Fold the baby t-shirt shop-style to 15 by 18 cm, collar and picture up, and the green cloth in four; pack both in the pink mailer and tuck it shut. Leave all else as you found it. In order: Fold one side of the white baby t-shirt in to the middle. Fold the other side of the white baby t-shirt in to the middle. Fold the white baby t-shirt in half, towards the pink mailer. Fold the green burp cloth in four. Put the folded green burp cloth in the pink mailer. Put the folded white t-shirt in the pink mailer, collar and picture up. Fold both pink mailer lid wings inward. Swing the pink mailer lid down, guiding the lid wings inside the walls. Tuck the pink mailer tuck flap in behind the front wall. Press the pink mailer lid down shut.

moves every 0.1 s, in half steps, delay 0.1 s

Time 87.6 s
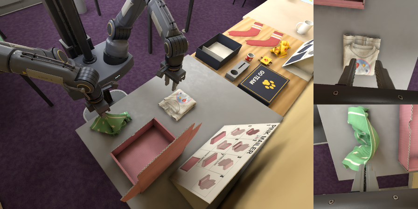C556 R443664345500600499566499425002e369580353 L521654378500600500433500574035e494576450

hold
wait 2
R500500503
hold
hold
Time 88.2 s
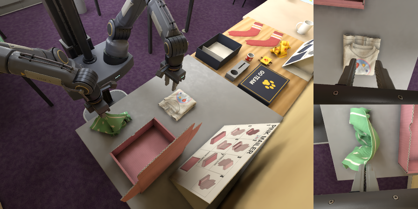C556 R443664345500600500568500426002e369581352 L521654378500600500433500574035e494576450

R499498504
hold
hold
hold
L494500500499514501500
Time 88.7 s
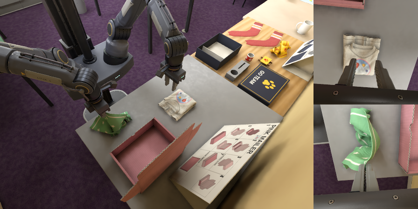C556 R443664345500600500568500426002e369581353 L521654378500600500433500574035e494576450

L489502497497528503500
L477506495497534503500
L469512492497534503500
L459516488497536506500
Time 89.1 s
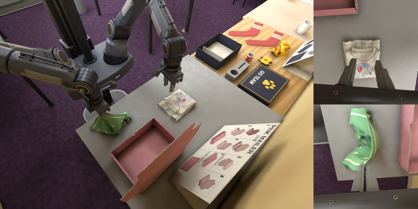C556 R443664345500600500567500426002e369581353 L518655377498600499447500585035e494576450

L456518485497536506500
L449520484496534504500
L445522482497534503500
R499498501 L440524481497536506500
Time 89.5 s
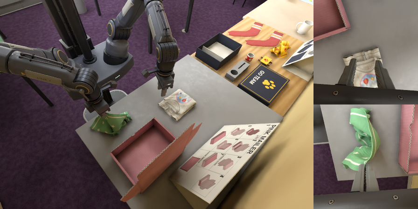C556 R443664345500600500567500426002e369581353 L508659374494600497470501595035e495577449

L443526481497534506500
L446526484496534504500
L447526485496534504500
L452526487496536504500
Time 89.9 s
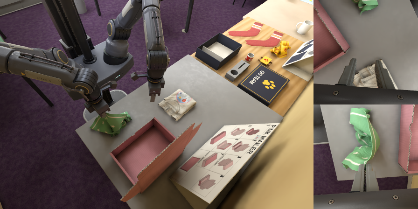C556 R443664345500600500567500426002e369581353 L497664370490600498495502600035e495579445

L457526486496534504500
L460528489496534504500
L463528492496532504500
L465534493496532504500
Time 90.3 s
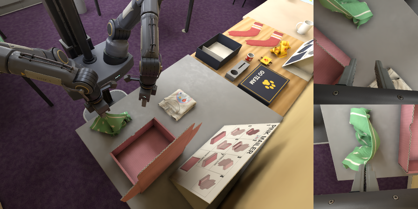C556 R443664345500600500567500426002e369581353 L489669367487599498516504599035e496582441

L466538495494532503500
L465540493493532504500
L466540495493532504500
L469540495494532503500
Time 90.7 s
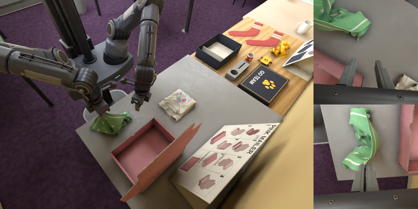C556 R443664345500600500567500426002e369581353 L481678365483599498541509591035e497586437

L470538496494532503497
L473534496494532506500
L479528496494532506500
L486520497494532503500
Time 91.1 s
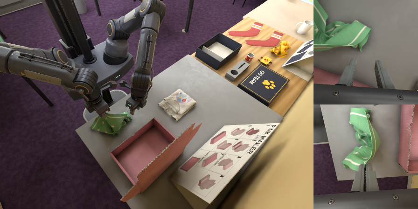C556 R443664345500600500567500426002e369581353 L476685364481598498558513580035e499591433

L489512500494530503500
L496504501496518501500
hold
L500498503
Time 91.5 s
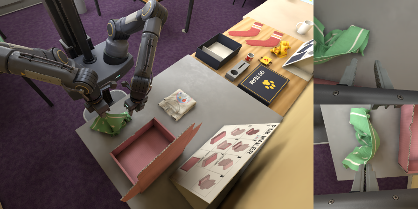C556 R443664345500600500567500426002e369581353 L474689363478598499573517567032e501594431

L500498503500500500500
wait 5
L500500503
hold
hold
L500498503
hold
L500500503500500500497
L500504500503500497500
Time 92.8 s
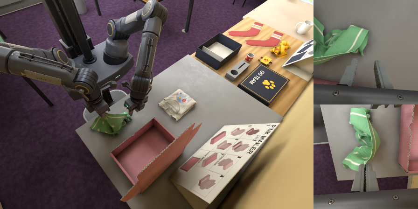C556 R443664345500600500567500426002e369581353 L474689363478598499573517567032e502594432

L501508496504500496500
L500516489506500494500
L501524487506500494496
L501528484504500493500
